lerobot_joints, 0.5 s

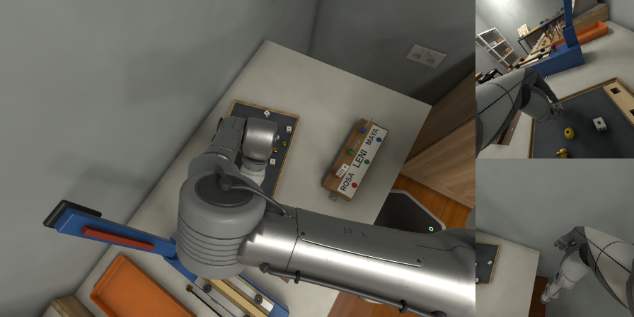R joints 108 49 -65 87 -100 92 -118, 624 -40 461, 0 0 -100, 100 0 0, 104, tips 9 -10 133, 25 112 135, 7 113 135, -11 113 131. L joints 90 60 -122 95 -91 87 -1, 496 418 45, 5 17 -98, 61 -78 -10, 3, tips 16 -36 135, 17 -63 136, 7 -47 73, -11 -44 64. Torso joints 708. Camera 331 442 778, 34 -12 -93, -63 -77 -13
{"right_j1.pos": 107.6, "right_j2.pos": 48.6, "right_j3.pos": -64.6, "right_j4.pos": 87.4, "right_j5.pos": -100.0, "right_j6.pos": 92.2, "right_j7.pos": -118.4, "right_grip.pos": 100, "right_thumb_x.pos": 8.8, "right_thumb_y.pos": -10.0, "right_thumb_z.pos": 133.1, "right_index_x.pos": 24.9, "right_index_y.pos": 112.3, "right_index_z.pos": 134.9, "right_middle_x.pos": 6.5, "right_middle_y.pos": 112.7, "right_middle_z.pos": 135.3, "right_ring_x.pos": -11.4, "right_ring_y.pos": 113.1, "right_ring_z.pos": 131.3, "left_j1.pos": 90.4, "left_j2.pos": 60.3, "left_j3.pos": -122.4, "left_j4.pos": 94.7, "left_j5.pos": -90.5, "left_j6.pos": 87.1, "left_j7.pos": -1.0, "left_grip.pos": 3, "left_thumb_x.pos": 16.0, "left_thumb_y.pos": -35.6, "left_thumb_z.pos": 134.8, "left_index_x.pos": 17.1, "left_index_y.pos": -63.0, "left_index_z.pos": 136.2, "left_middle_x.pos": 7.0, "left_middle_y.pos": -47.0, "left_middle_z.pos": 72.8, "left_ring_x.pos": -10.6, "left_ring_y.pos": -44.4, "left_ring_z.pos": 63.7, "t1.pos": 707.7}

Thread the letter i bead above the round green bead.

{"right_j1.pos": 107.6, "right_j2.pos": 48.6, "right_j3.pos": -64.6, "right_j4.pos": 87.4, "right_j5.pos": -100.0, "right_j6.pos": 92.2, "right_j7.pos": -118.4, "right_grip.pos": 100, "right_thumb_x.pos": 8.8, "right_thumb_y.pos": -9.9, "right_thumb_z.pos": 133.1, "right_index_x.pos": 24.9, "right_index_y.pos": 112.2, "right_index_z.pos": 134.9, "right_middle_x.pos": 6.5, "right_middle_y.pos": 112.7, "right_middle_z.pos": 135.4, "right_ring_x.pos": -11.4, "right_ring_y.pos": 113.1, "right_ring_z.pos": 131.4, "left_j1.pos": 93.4, "left_j2.pos": 57.4, "left_j3.pos": -118.2, "left_j4.pos": 97.2, "left_j5.pos": -74.4, "left_j6.pos": 93.1, "left_j7.pos": 16.7, "left_grip.pos": 0, "left_thumb_x.pos": 17.0, "left_thumb_y.pos": -45.6, "left_thumb_z.pos": 132.1, "left_index_x.pos": 18.2, "left_index_y.pos": -53.9, "left_index_z.pos": 133.1, "left_middle_x.pos": 7.0, "left_middle_y.pos": -47.5, "left_middle_z.pos": 70.1, "left_ring_x.pos": -10.5, "left_ring_y.pos": -45.2, "left_ring_z.pos": 62.0, "t1.pos": 708.1}
